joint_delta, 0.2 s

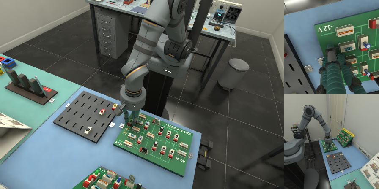R joints -51 66 30 122 -8 33 126, 463 38 835, 0 0 -100, -50 87 0, 26. Torso joints 709. Base. Camera 843 193 1466, -65 -20 -73, -39 92 9

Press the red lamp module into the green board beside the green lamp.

R504495480499493525494508 B500500500
